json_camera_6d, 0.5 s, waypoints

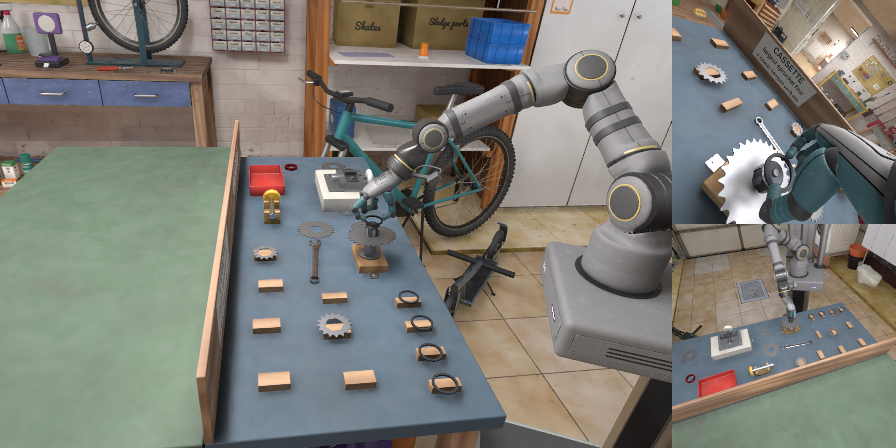R 82 -6 994, -5 87 48, -98 5 -20, 23, tips 13 15 91, 13 63 92, 6 38 53. Base. Camera 1377, 6 -87 -48
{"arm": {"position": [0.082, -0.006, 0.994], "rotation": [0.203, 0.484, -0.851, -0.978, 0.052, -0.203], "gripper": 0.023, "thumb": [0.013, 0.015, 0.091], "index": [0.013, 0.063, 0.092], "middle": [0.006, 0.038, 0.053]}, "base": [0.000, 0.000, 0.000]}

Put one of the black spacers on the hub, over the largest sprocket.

{"arm": {"position": [0.081, 0.005, 0.999], "rotation": [-0.028, 0.490, -0.871, -0.998, -0.061, -0.002], "gripper": 0.007, "thumb": [0.013, 0.025, 0.088], "index": [0.015, 0.053, 0.089], "middle": [0.006, 0.038, 0.053]}, "base": [0.000, 0.000, 0.000]}
